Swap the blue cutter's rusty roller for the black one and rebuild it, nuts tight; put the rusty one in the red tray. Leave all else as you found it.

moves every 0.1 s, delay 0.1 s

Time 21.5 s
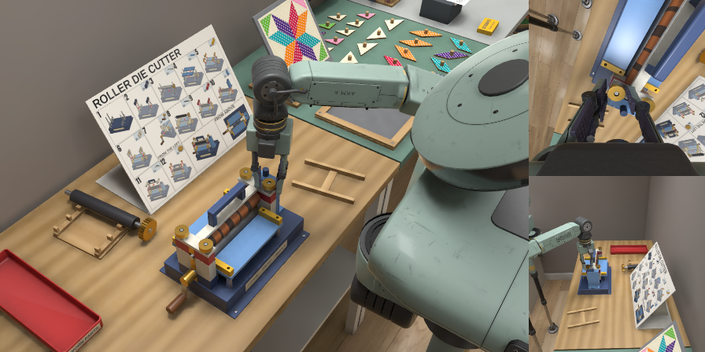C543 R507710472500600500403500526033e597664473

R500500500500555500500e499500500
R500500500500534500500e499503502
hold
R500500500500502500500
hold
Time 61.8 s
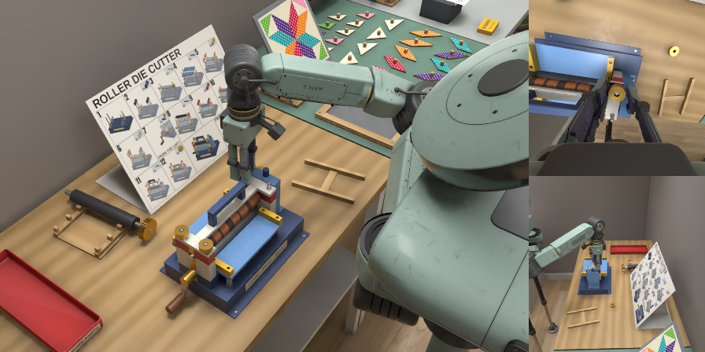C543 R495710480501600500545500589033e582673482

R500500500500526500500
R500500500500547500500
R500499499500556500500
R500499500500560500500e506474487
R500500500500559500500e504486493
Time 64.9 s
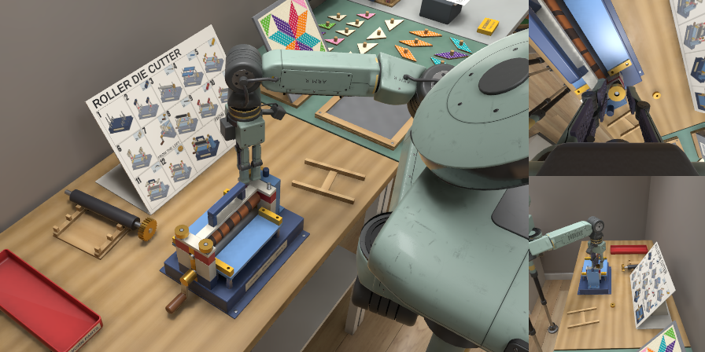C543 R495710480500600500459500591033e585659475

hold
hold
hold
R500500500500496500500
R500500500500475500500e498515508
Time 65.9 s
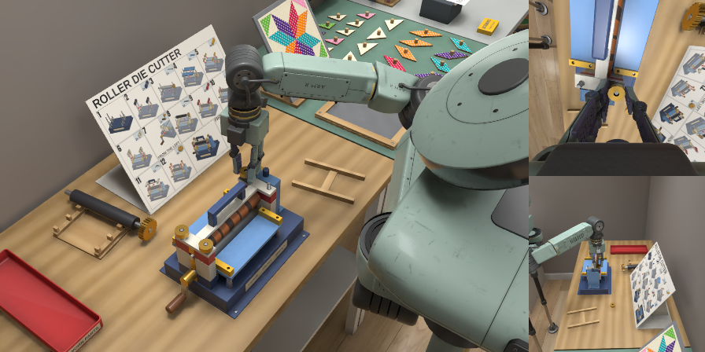C543 R495710480500600501405500531026e583670480

R500500500500442500500e500500500
R500500500500441500500
R500500500500440500500e499500500
R500500500500441500500e500498499
R500500500500442500500e500500500
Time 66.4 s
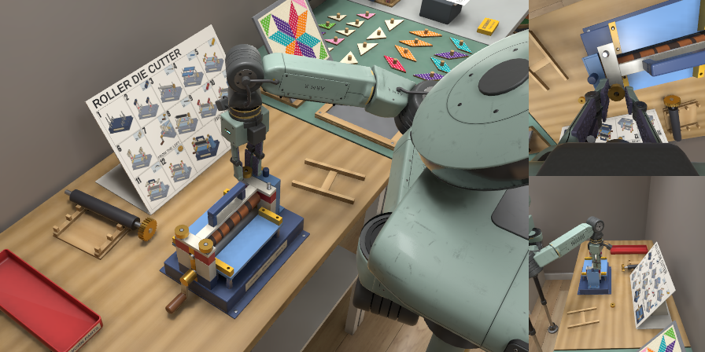C543 R495710480500600500431500428026e583672481

R500500500500440500500e500498499
R500500500500440500500e500500500
R500500500500442500500e500497499
R499500500500440500500e500499500
R499500500500440500500e500499500
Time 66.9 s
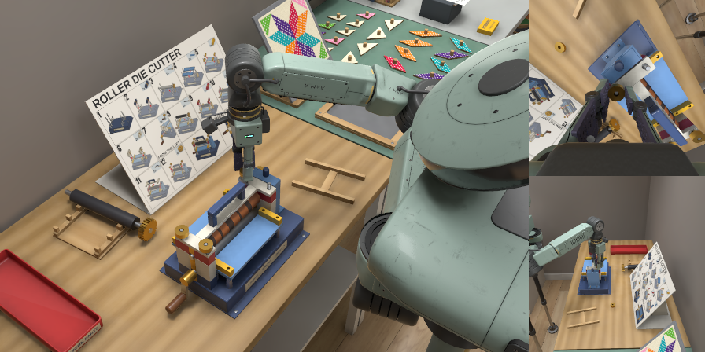C543 R495710480500600500533500406026e583671481

R499500500500442500500e500500500
R499500500500440500500e500500500
R499500500500441500500e500498499
R499500500500441500500e500502501
R499500500500440500500e499502501
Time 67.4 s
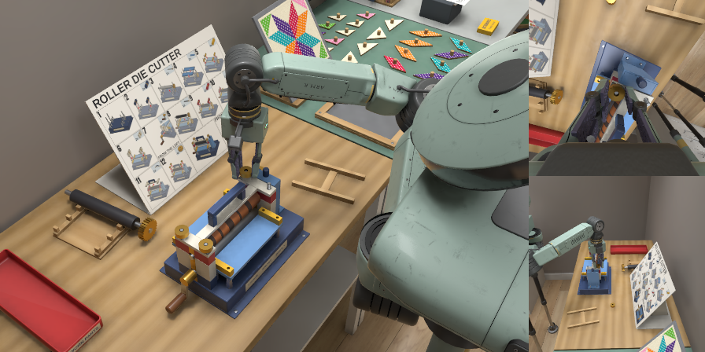C543 R495710480500600500599500489026e583671481

R499500500499442500500e499504502
R499500500499441500500e500499500
R499500499500446500500
R499500499500466500500e498505502
hold
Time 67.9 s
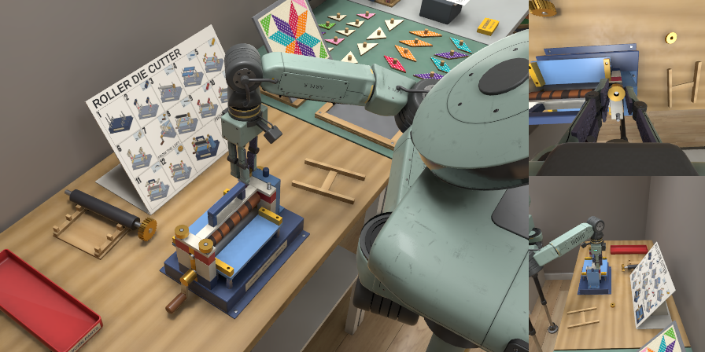C543 R495710481500600500555500584026e582672482

hold
hold
R499500499500500500510
R499500499500500500507
hold
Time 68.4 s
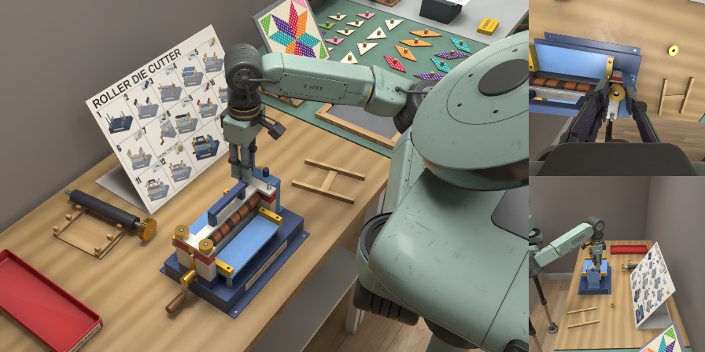C543 R495710481501600500545500589026e582673482

hold
R501500500500514500500
R501500500500537500500
R500500500500553501500
R500499501500559501500e506475488
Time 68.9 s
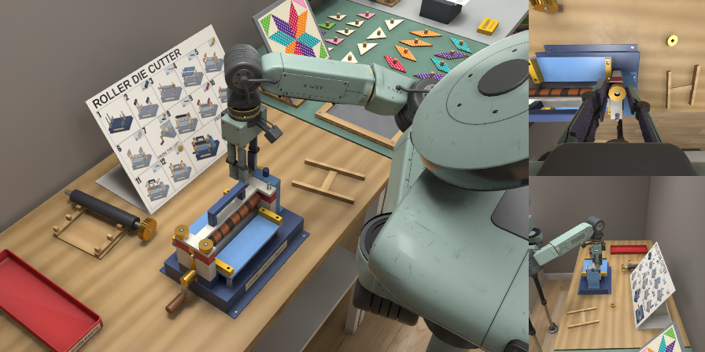C543 R495710480501600500566500575033e582670481

R500499500500560500500e504481491
R500500500500559500500e501492496
R500501500500559500500e501502500
R500500500500559500500e501501500
R500499500500558500500e501498499
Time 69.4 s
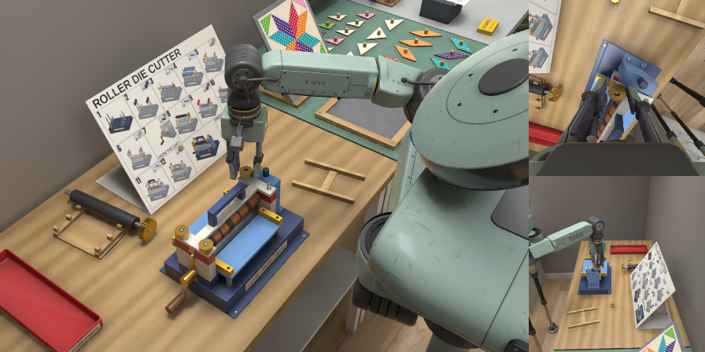C543 R495710480500600500596500472033e584663477

R500500500500559500500e501500500
R500500500500559500500e501500500
R500500500500559500500e501501500
R500500500500560500500e501501500
R500500500500559500500e501499499
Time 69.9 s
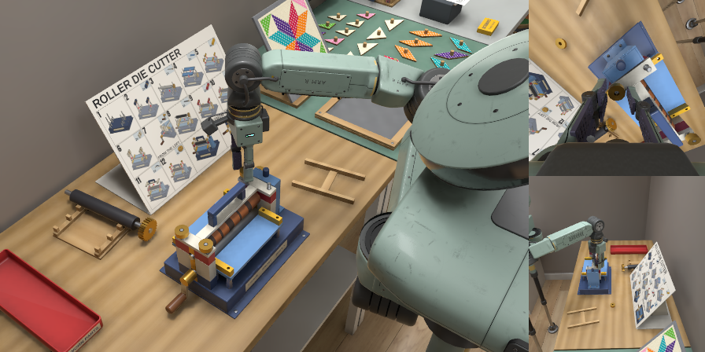C543 R495710480500600500517500401033e584663477

R500500500500558500500e500501501
R500500500501559500500e499501501
R500500500501558500500e500499499
R500500500500559500500e500502501
R500500500500559500500e500499500
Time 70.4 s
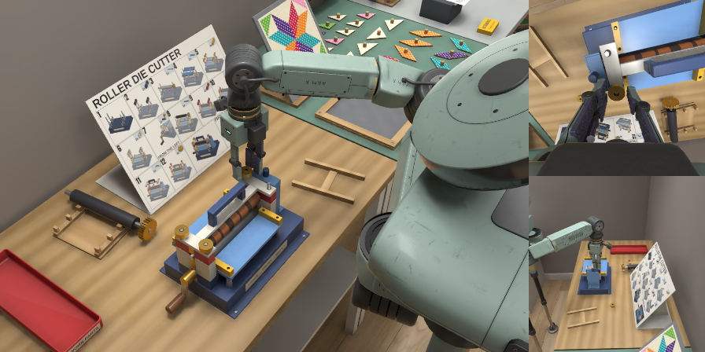C543 R495710480500600501419500442033e584663477

R500500500500558500500e500498499
R500500500500559500500e500503501
R500500500500559500500e500500500
R500500500500559500500e500499500
R500500500500558500500e501494497
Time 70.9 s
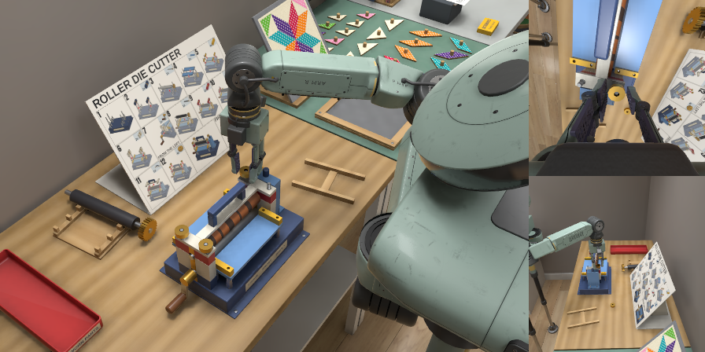C543 R495710480500600500413500549033e584663477

R500500500500544500500e500496498
R500500500500522500500
hold
hold
hold
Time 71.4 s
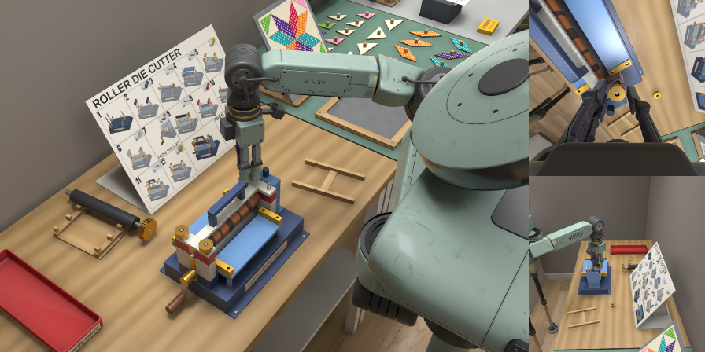C543 R495710480500600500459500591033e584661476

R500500500500500500489
hold
hold
hold
hold
hold
